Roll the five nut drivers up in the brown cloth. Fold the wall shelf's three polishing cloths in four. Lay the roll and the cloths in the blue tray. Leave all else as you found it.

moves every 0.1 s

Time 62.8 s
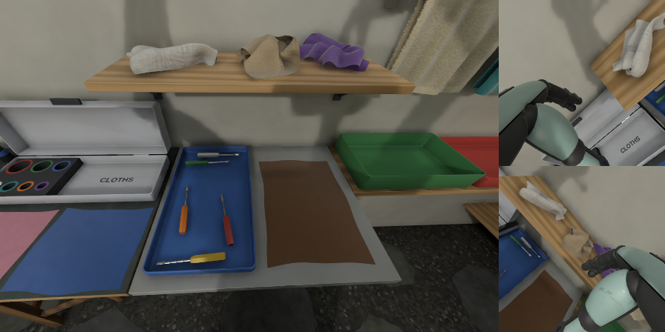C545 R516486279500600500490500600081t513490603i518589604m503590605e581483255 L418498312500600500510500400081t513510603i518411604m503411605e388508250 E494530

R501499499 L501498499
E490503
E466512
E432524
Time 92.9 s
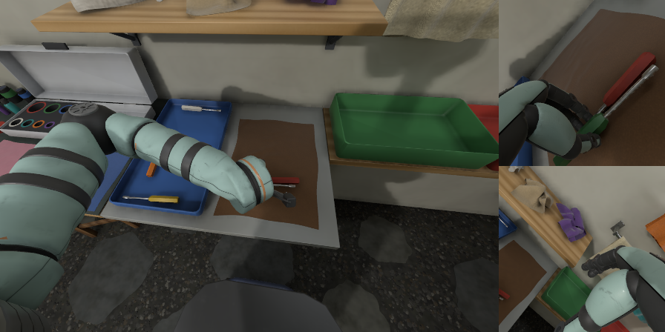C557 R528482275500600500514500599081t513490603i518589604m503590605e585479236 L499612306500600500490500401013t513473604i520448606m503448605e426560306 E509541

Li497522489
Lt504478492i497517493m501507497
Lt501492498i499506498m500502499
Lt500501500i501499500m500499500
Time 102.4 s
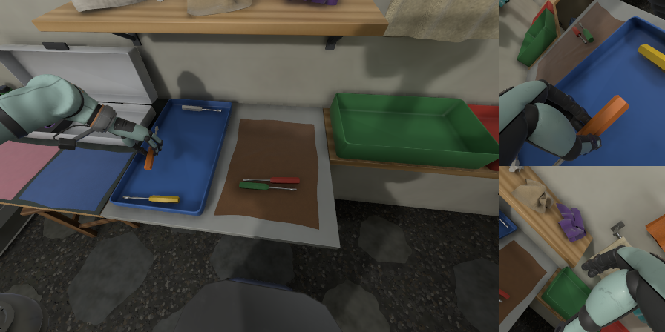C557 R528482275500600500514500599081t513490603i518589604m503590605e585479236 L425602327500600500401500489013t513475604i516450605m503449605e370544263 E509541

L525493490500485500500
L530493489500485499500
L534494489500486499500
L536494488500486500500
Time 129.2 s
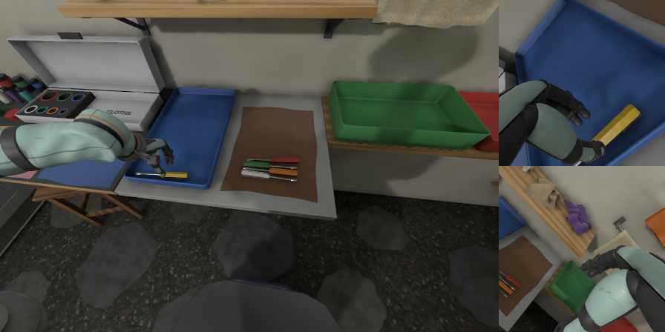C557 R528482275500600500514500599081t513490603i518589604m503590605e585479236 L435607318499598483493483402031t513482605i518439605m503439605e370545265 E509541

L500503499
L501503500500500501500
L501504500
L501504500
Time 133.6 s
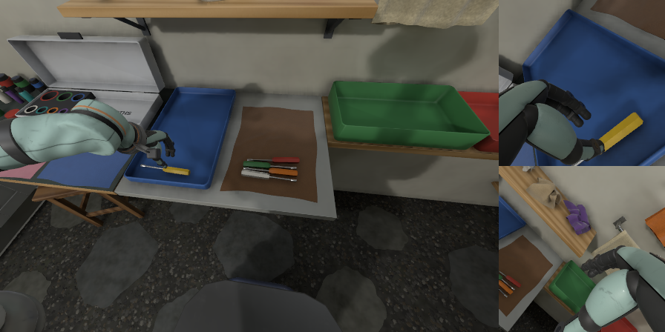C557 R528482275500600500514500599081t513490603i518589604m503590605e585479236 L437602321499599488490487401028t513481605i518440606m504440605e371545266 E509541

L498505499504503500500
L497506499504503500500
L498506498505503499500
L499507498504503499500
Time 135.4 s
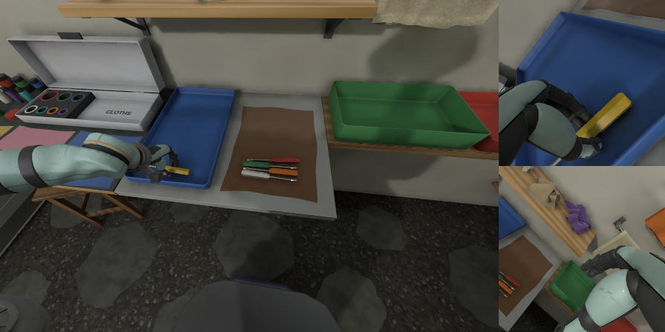C557 R528482275500600500514500599081t513490603i518589604m503590605e585479236 L435614321499600497483497402022t513478605i518444606m504443605e369548263 E509541

Lt500496500i500506500m500505500
Lt500500499i500503500m500505500
Lt500496499i500504499m500501499
Lt501484495i499510496m500503498
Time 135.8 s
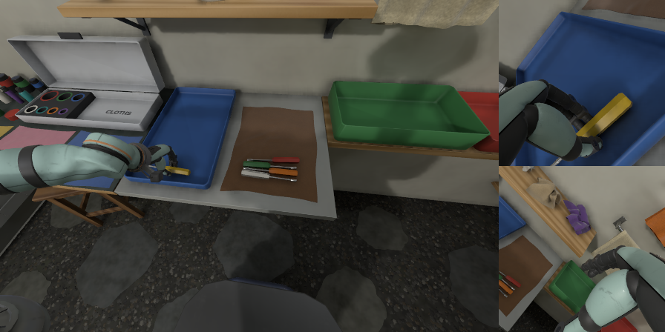C557 R528482275500600500514500599081t513490603i518589604m503590605e585479236 L435614321499600497483497402016t513477605i518448606m504448606e369548263 E509541

Lt503473490i499516493m500506496
Lt504470487i499519492m500509496
hold
Li496518492
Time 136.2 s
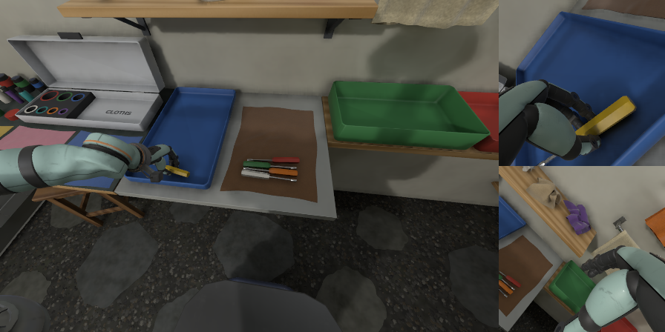C557 R528482275500600500514500599081t513490603i518589604m503590605e585479236 L435614321499600497483497402013t512475604i525452605m504447605e369548263 E509541

Lm500510496
hold
Lt507471487
L500496499
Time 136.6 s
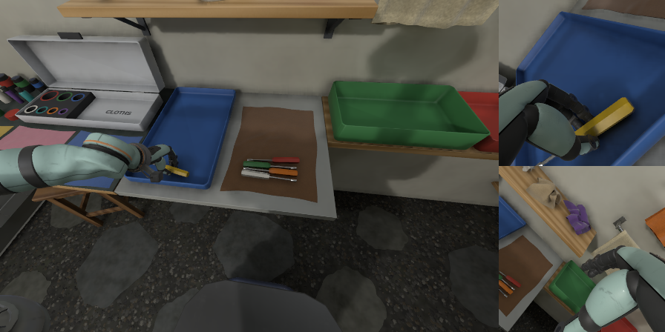C557 R528482275500600500514500599081t513490603i518589604m503590605e585479236 L435614321499600497483497402013t511474604i520450605m503447605e369548263 E509541

L501489500
L501481500
L502474500
L504472500500500499500
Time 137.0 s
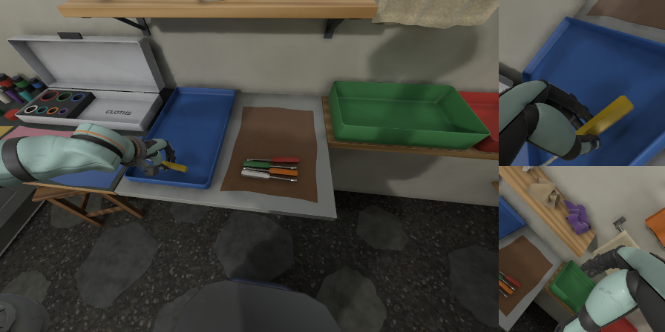C557 R528482275500600500514500599081t513490603i518589604m503590605e585479236 L436607321499600497483497402013t512474604i520450605m503447605e369544262 E509541

L507479500
L512486501t507471487i497519491
L520490501
L528492500
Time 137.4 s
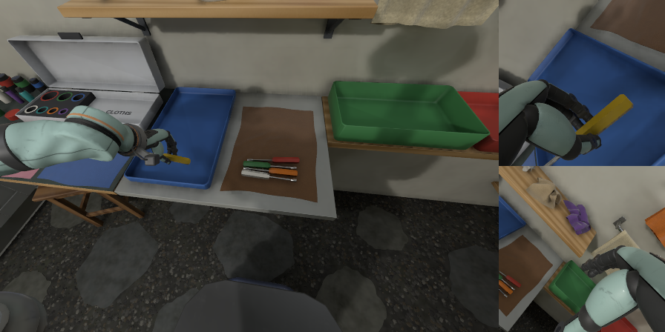C557 R528482275500600500514500599081t513490603i518589604m503590605e585479236 L441600322500600497483497402013t513474604i519449605m503448605e371545266 E509541

L536493500
L541494499
L544495499
L546495499
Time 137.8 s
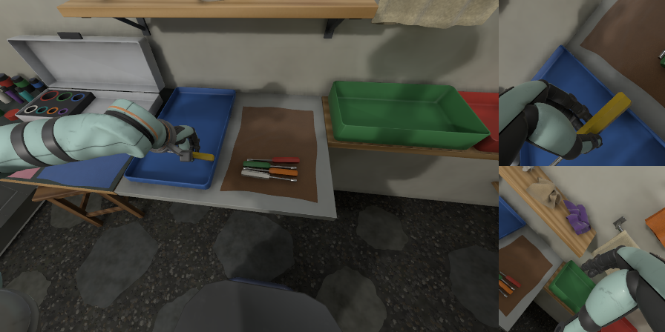C557 R528482275500600500514500599081t513490603i518589604m503590605e585479236 L458598322500600497483497402013t514474604i519449605m503448605e381555282 E509541

L545496499
L544497498
L541498499
L540498499501499500500
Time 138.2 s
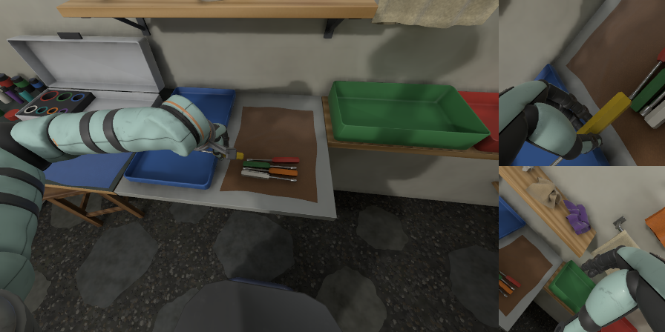C557 R528482274500600500514500599081t513490603i518589604m503590605e585479235 L475598322500600497483497402013t514474604i519449605m503448605e399559296 E509541

L542499499501498499500
L545499500500498499500
L546500500
L545501499500499500500
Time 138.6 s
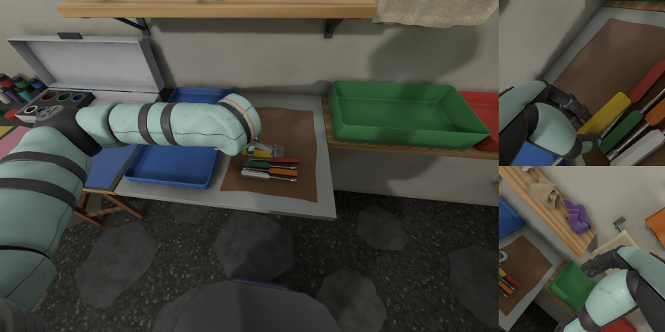C557 R528482274500600500514500599081t513490603i518589604m503590605e585479235 L497598322500600497485497401013t514474604i519449605m503448605e419560305 E509541

L541502499501498499500
L536503499501498499500
L527504499500498499500
L518507499
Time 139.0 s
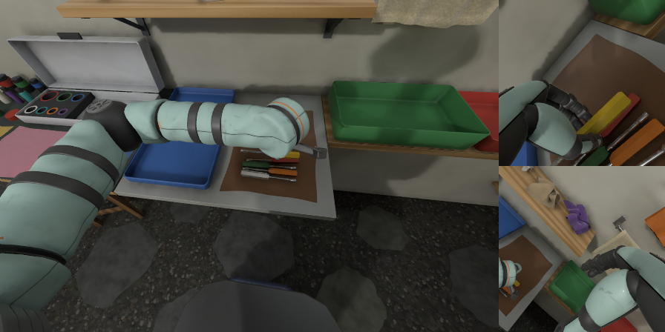C557 R528482274500600500514500599081t513490603i518589604m503590605e584479235 L513600322500600497489497401013t514474604i519449605m503448605e436560307 E509541

L509511499501499499500
L502515500
L499516499500500500500t503471487i497520491m501508497
L499514499
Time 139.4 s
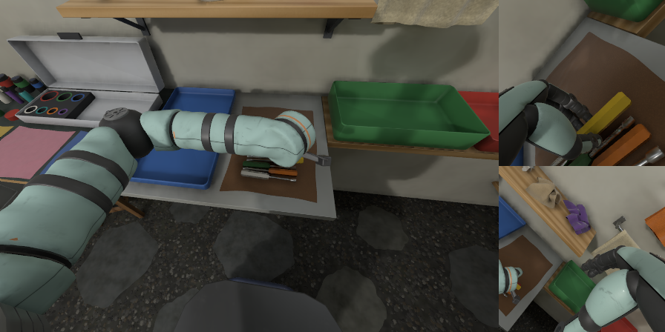C557 R528482274500600500514500599081t513490603i518589604m503590605e584479235 L516606322500600498489498401013t514474604i519449605m503448605e438565307 E509541

L499507499
Li494520490m500509496
hold
Lt506471486
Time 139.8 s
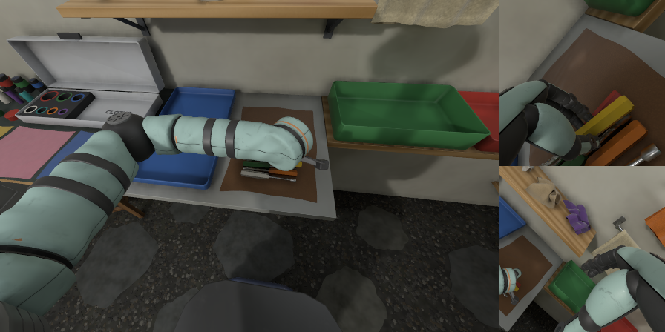C557 R528482274500600500514500599081t513490603i518589604m503590605e584479235 L516609322500600498489498401013t511474604i518450605m504447605e438566306 E509541

Lt507471486i498519491
hold
L499498499
L498498499t505470487i492520490
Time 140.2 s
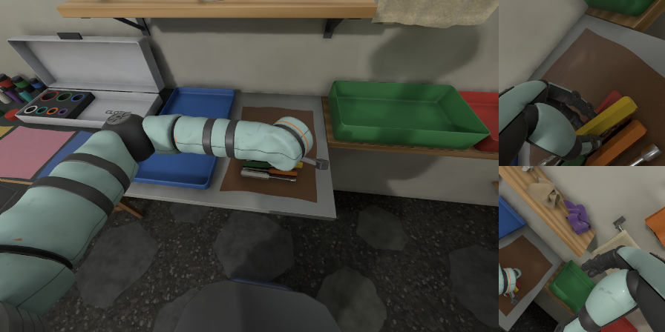C557 R528482274500600500514500599081t513490603i518589604m503590605e584479235 L516609322500600498489498401013t513475604i526452604m504447605e438566306 E509541

hold
Lt507470486
Lt507470486i498519491
hold
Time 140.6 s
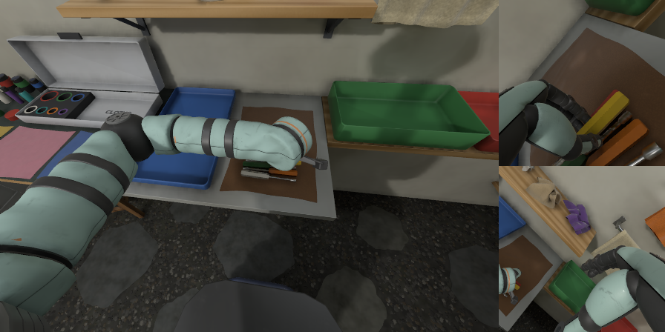C557 R528482274500600500514500599081t513490603i518589604m503590605e584479235 L515609322500600498489498401013t515475604i516449605m504450604e438566306 E509541

L500499499i501518492m501505498
L500500499500499500500
L500501499500498500500t500471487
L500501499
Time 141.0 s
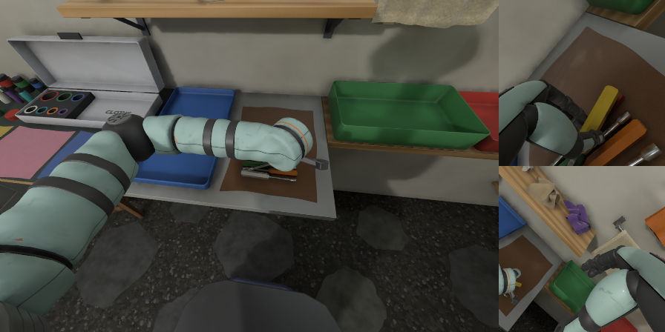C557 R528482274500600500514500599081t513490603i518589604m503590605e584479235 L515610322500600497491497400012t518473604i514448605m504450604e438566306 E509541

L500500499500499500500t498472487i502521491
hold
hold
Lt500474489
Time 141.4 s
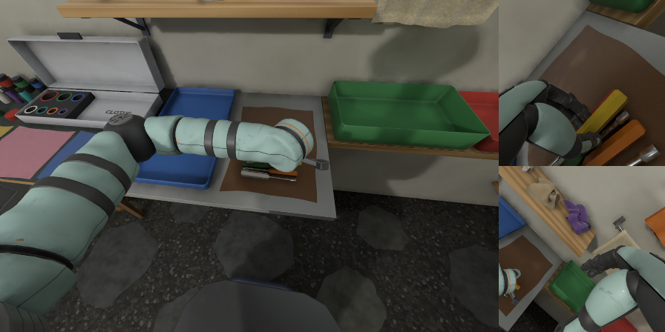C557 R528482274500600500514500599081t513490603i518589604m503590605e584479235 L516610322500600497492497400013t513473604i520448606m505447605e439566306 E509541

Lt502487496i498510497m499505498
Lt503500500i499499500m500502499
Lt504501500i499498500m500501500
Lt503501500i500498500m500499500
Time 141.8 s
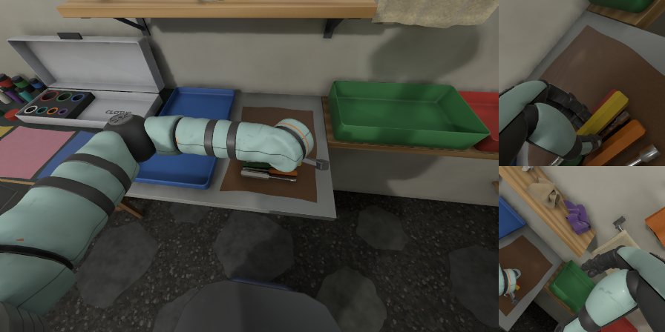C557 R528482274500600500514500599081t513490603i518589604m503590605e584479235 L516610322500600497492497400016t514475604i519446606m505447605e439566306 E509541

Lt501501500i500498500m500498500
Lt500502500i500497500m500497500
Lt499509500i499491500m500492500
Lm499493500
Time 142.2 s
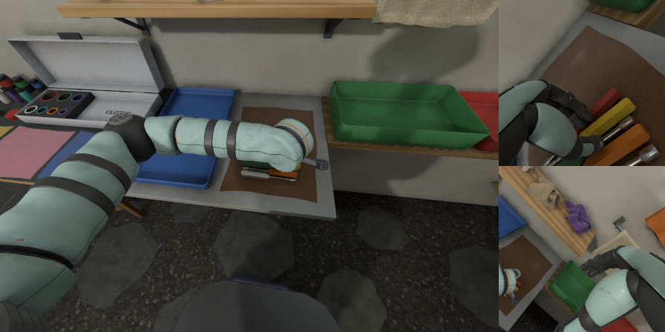C557 R528482274500600500514500599081t513490603i518589604m503590605e584479235 L516610322500600497492497400024t515478604i519442606m505443606e439566306 E509541

Lt498506500i499495500
Lm499498500
hold
hold
hold
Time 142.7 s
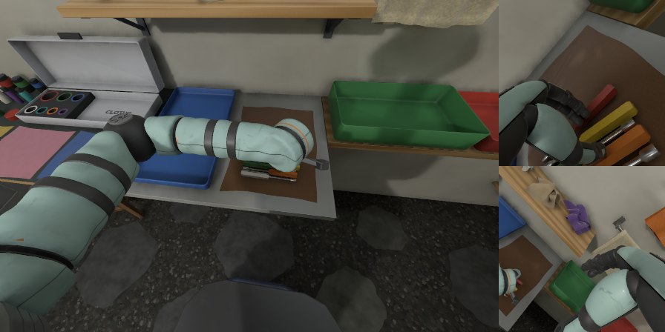C557 R528482274500600500514500599081t513490603i518589604m503590605e584479235 L516610322500600497492497400034t513484604i518437606m504438606e439566306 E509541

L500491499
L499483498e501494501
L498479498
L496478497500501500500
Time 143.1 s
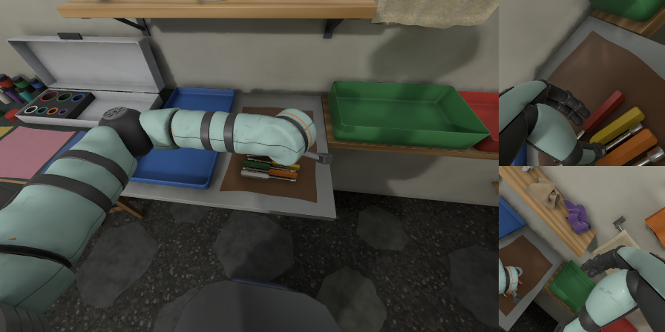C557 R528482274500600500514500599081t513490603i518589604m503590605e584479235 L515604322500600497492498400035t513484604i518437606m504438606e439564307 E509541

L490482495
L482488493501501501500
L473492489501501500500
L465494487501501500500
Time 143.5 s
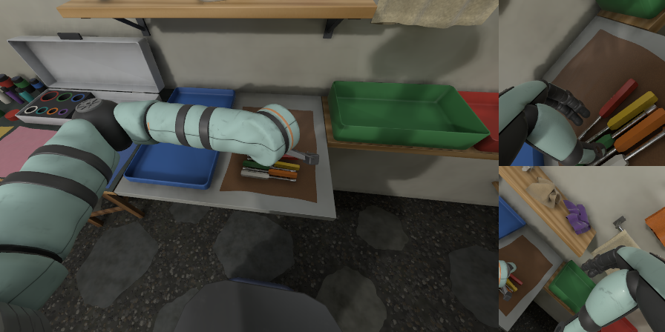C557 R528482274500600500514500599081t513490603i518589604m503590605e584479235 L506599318500600499490499401035t513484604i518437606m504438606e431559307 E509541

L461495486501501500500
L461497485501501500500
L464500486500502501500e465503490
L468502487500502501500
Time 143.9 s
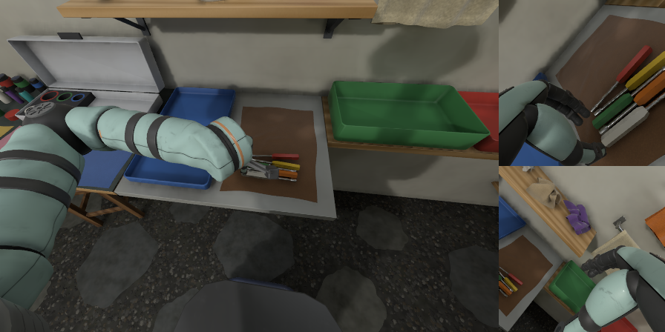C557 R528482274500600500514500599081t513490603i518589604m503590605e585479236 L491599313500600500487500401035t513484604i518437606m504438606e415558304 E509541

L472507489
L477510490500501500500
L482509492499502500500
L488507494
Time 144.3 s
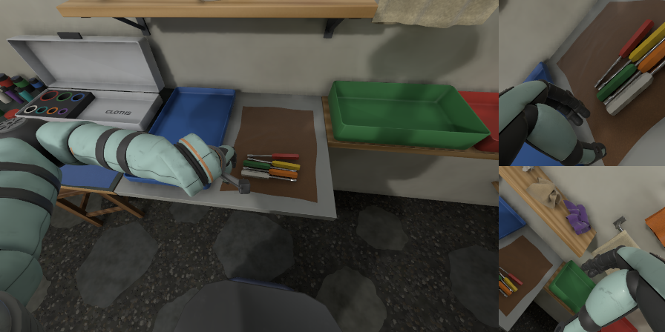C557 R528482274500600500514500599081t513490603i518589604m503590605e585479236 L480603309501600500485500401035t513484604i518437606m504438606e403560298 E509541

L494503497500500501500
hold
L500499499
hold
hold
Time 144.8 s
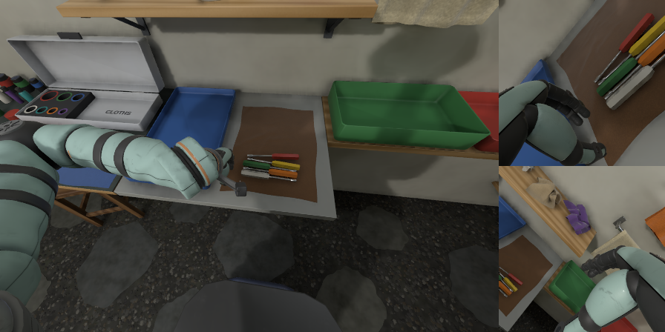C557 R528482274500600500514500599081t513490603i518589604m503590605e585479235 L479604309500600500485500401035t513484604i518437606m504438606e401561297 E509541

R499499499
R497501500500500501500
R495503502499500503500
R492504505498500505500
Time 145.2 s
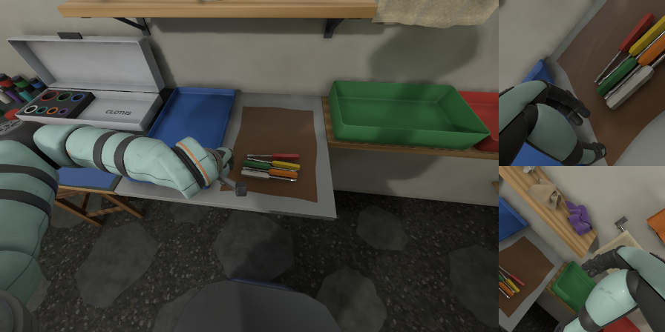C557 R527483275498600499514501599081t513490603i518589604m503590605e585480237 L479604309500600500485500401035t513484604i518437606m504438606e402561298 E509541

R489506506498500507500e500504512
R485508507497500509500e500505513
R482510507496501511500e500508517
R479511507495501513500e500510521
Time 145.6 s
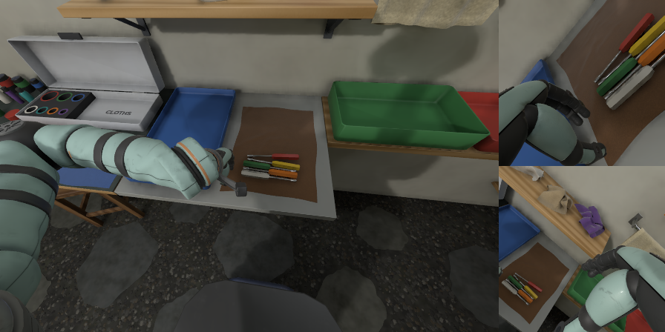C557 R520487279485599494514508599081t513490603i518589604m503590605e584482243 L479604309500600500485500401035t513484604i518437606m504438606e402561298 E509541

R476512507493501516500e501513523
R474513505491502519500e501515525
R472512502488503522500e502518526
R470509498484504525500e502519526
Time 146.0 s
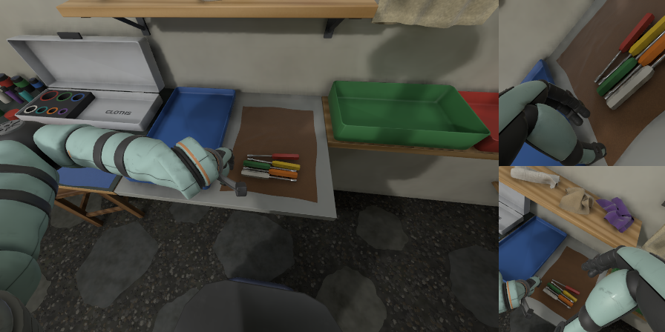C557 R507493281458589482513526596081t513490603i518589604m503590605e584488253 L479604309500600500485500401035t513484604i518437606m504438606e402561297 E509541

R469506494480505527500e503522526
R470501490476506528500e503523525
R471495485471507529500e504524524
R474487480465508530500e505524521
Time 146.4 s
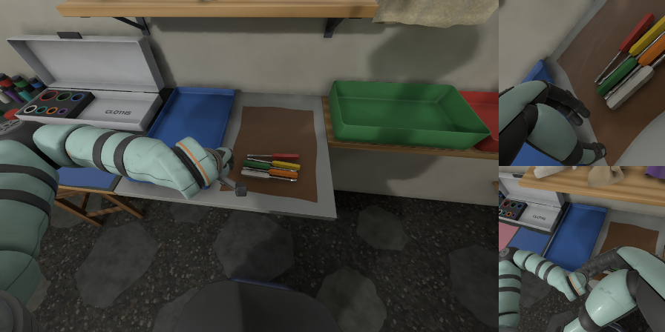C557 R492493276424553461503562579081t513490603i518589604m503590605e585497263 L479604309500600500485500401035t513484604i518437606m504438606e402561297 E509541

R479479476459508529500e506524518
R484472474453507528500e506524516
R490466474447506525500e506523514
R497461476441504521500e506522512
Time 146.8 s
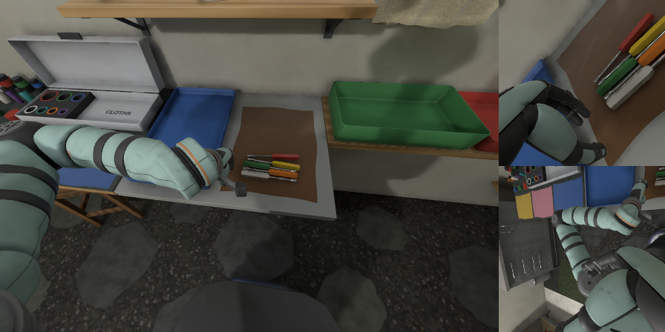C557 R484479265410486458475595521081t513490603i518589604m503590605e587506270 L479604309500600500485500401035t513484604i518437606m504438606e402561297 E509541

R504458480436501518500
R510458486431498514500
R516459494427493510500
R519463502425489508500
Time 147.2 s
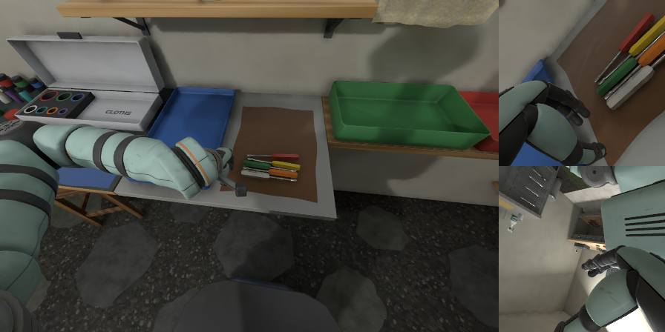C557 R488460261418442499459560431081t513490603i518589604m503590605e590514274 L479604309500600500485500401035t513484604i518437606m504438606e402561297 E509541

R520470511424485506500
R520480522422482504500
R516492534420481504500
R509510547420484504500
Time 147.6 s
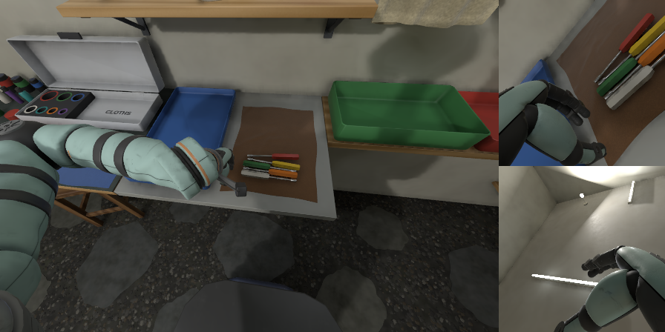C557 R496452273416464540480451415081t513490603i518589604m503590605e593524276 L479604309500600500485500401035t513484604i518437606m504438606e401561297 E509541

R501532559423490503500e505528506
R494555565429498501500
R492575564436506498500
R494593559442513494500
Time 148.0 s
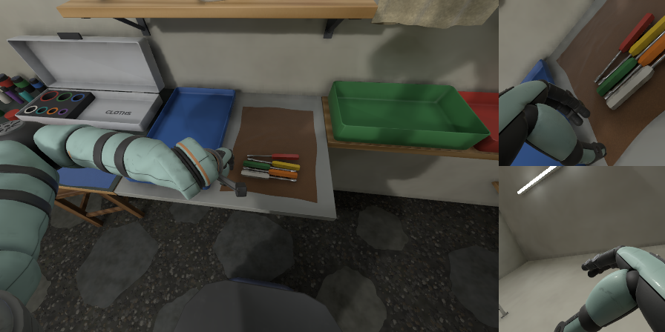C557 R495477301414515548486401504081t513490603i518589604m503590605e595536278 L479604309500600500485500401035t513484604i518437606m504438606e401561297 E509541

R500604550447517490500
R507608537453519488500
R515607523458521486500
R522601510463521484500e506514496
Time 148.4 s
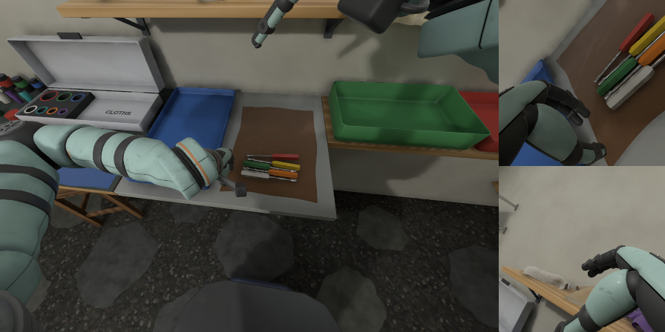C557 R498525318433561541484434573081t513490603i518589604m503590605e599545277 L479604308500600500485500401035t513484604i518437606m504438606e401561297 E509541

R527593500467520483500e505515497
R529584492472518482500e504514497
R531573487477516482500e504513497
R531562483480515482500e503512498
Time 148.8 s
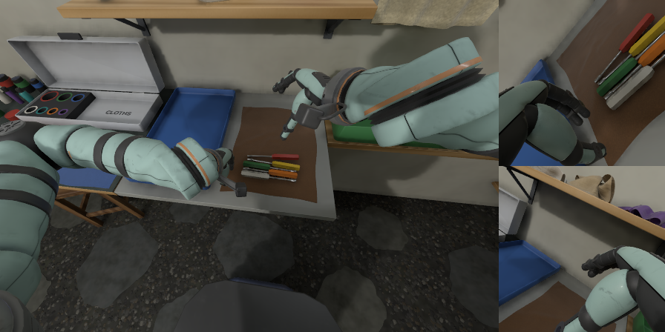C557 R512564316460589523497474596081t513490603i518589604m503590605e601552275 L479604309500600500485500401035t513484604i518437606m504438606e402561297 E509541

R530553481483513483500e502511498
R527543480487510484500e501510498
R524535481490507485500e502509498
R521527484492506487500e502508498
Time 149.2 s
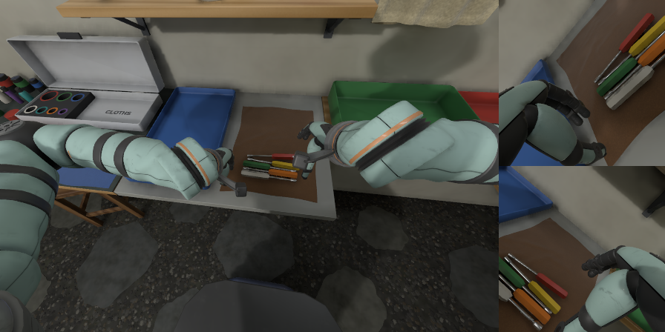C557 R523584308482598510509492599081t513490603i518589604m503590605e603557274 L479604308500600500485500401035t513484604i518437606m504438606e401561297 E509541

R518521486493505489500e501507498
R514516488495503491500e501506498
R510510490497502494500e501505499
R507506493498501496500e501504499
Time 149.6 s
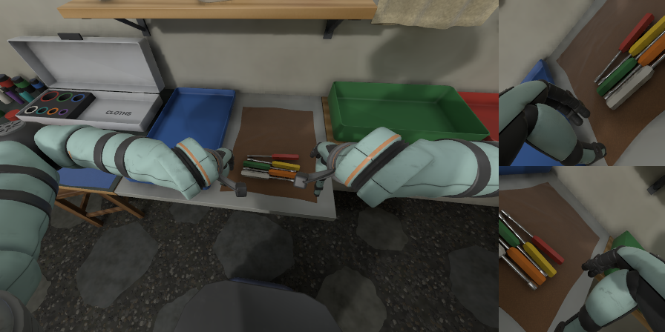C557 R531593303497600502514499599081t513490603i518589604m503590605e603559273 L479604309500600500485500401035t513484604i518437606m504438606e402561297 E509541

R504502496e499503499
R501499498499500499500
hold
hold
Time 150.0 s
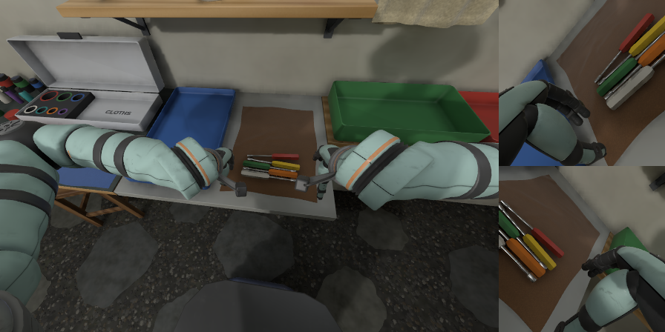C557 R533594301500600500515500599081t513490603i518589604m503590605e604559273 L479604309500600500485500401035t513484604i518437606m504438606e401561297 E509541

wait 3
R499497498
hold
R500498499
hold
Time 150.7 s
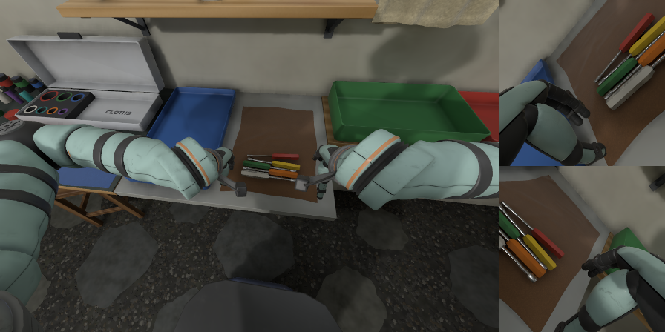C557 R533594301500600500515500599081t513490603i518589604m503590605e603559273 L479604308500600500485500401035t513484604i518437606m504438606e402561297 E509541

Rt500501500i500499500m500499500
R500499499t500506501i500494501m500493500
R499501499t500511501i500489501m500488500 L500499499
R499503498t500515501i500486501m500488500 L500500499
R500504498t500513500i500488500m500488500
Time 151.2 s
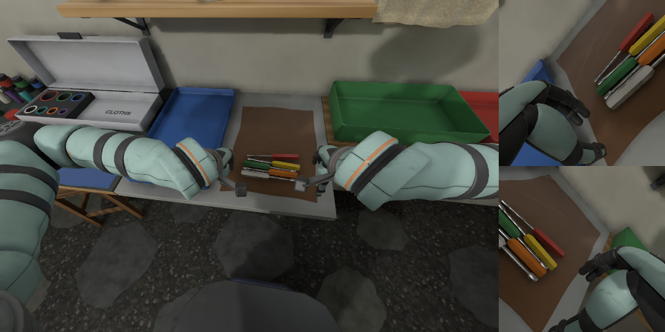C557 R533595301500600500515500599065t513500605i518578606m503579605e603560273 L479604309500600500485500401035t513484604i518437606m504438606e401561297 E509541

R500504499t500511500i500489500m500488500 L501500499
R499505499t500512500i500489500m500488500 L501500499
R499506499t500506500i500495500m500495500 L500501499
R499506498t500504500i500495500m500495500
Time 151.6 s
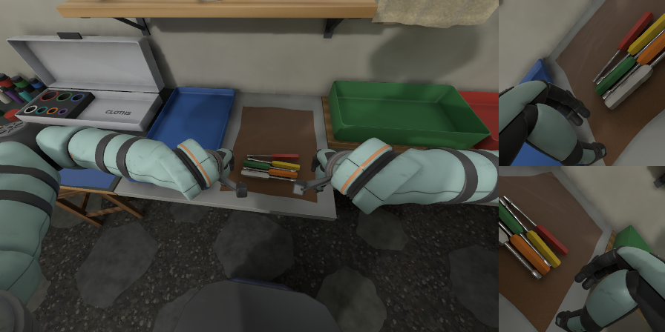C557 R533598301500600500515501599039t513513605i518565606m504566605e603562272 L479605309500600500485500401035t513484604i518437606m504438606e402562297 E509541

R499506498t500499500i500498500m500499500 L500500499
R499505499t500508499i500493499m500497499 L500501499
R500505499t500502500i500499500m500498500 L500501498
R500506499t500507499i500495499m500497500 L500500498
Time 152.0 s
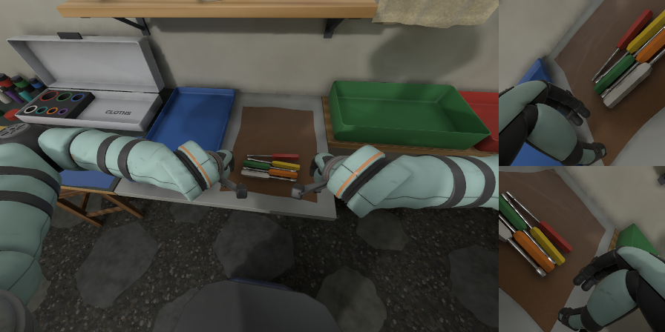C557 R532601301500600500515500599033t513517604i518560605m504564605e603565272 L479606309500600500485500401035t513484604i518437606m504438606e402563297 E509541

R499506499t500499500i500502500m500499500 L500500499
R499506498501501500500 L500501499
R499506498 L500501499
R499506499 L500501499
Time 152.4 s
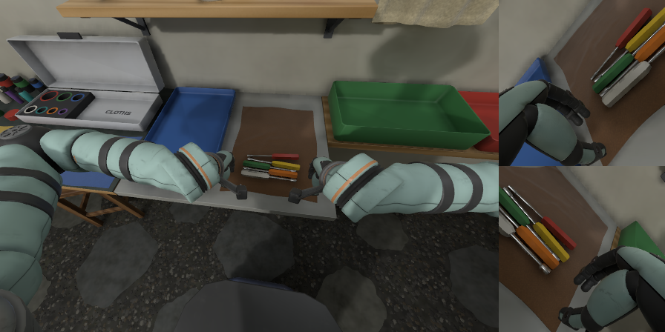C557 R532605301500600500516500599032t513517604i518562605m504562605e603568271 L479607309500600500485500401035t513484604i518437606m504438606e401563297 E509541

R499505499
R500504499 L500500499
R500504499 L500500499
R499502498
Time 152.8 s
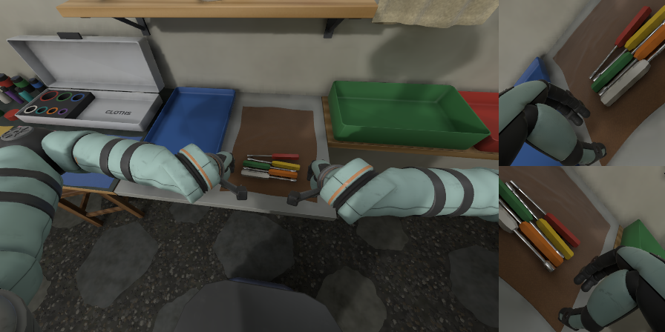C557 R532607301500600500516500599032t513517604i518562605m504562605e603570271 L479608309500600500485500401035t513484604i518437606m504438606e401564297 E509541

R499500498
R500499499
hold
hold
R500500500 L501501499
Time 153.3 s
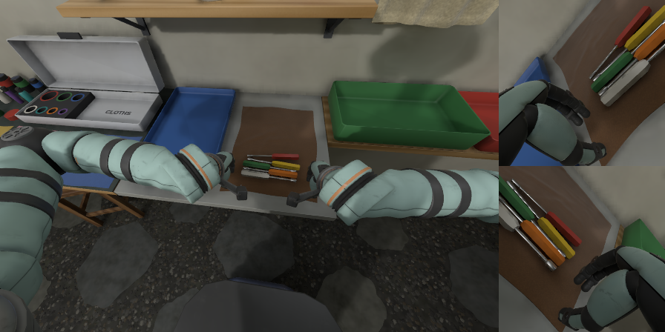C557 R532608301500600500516500599032t513517604i518562605m504562605e603571271 L479608309500600500485500401035t513484604i518437606m504438606e401564297 E509541

R499503500500500499500 L501503500
R499505500e498510498 L501505501
R499506501 L501507502
R499508501500499500500 L502508502
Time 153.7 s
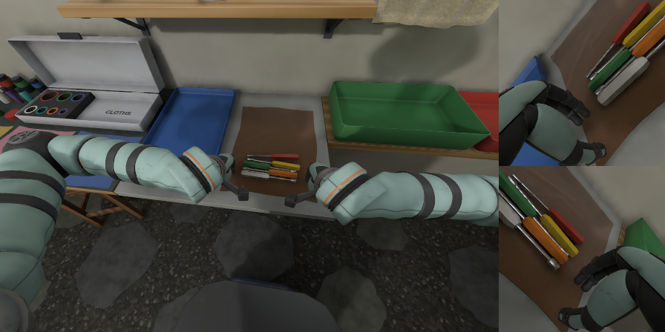C557 R532610301501600500516500599032t513517604i518562605m504562605e602574270 L479610309500600500485500401035t513484604i518437606m504438606e402567296 E509541

R499508501 L502508501501501499500
R499506501 L501506501
R499503500 L501503501500500500500
L501501500
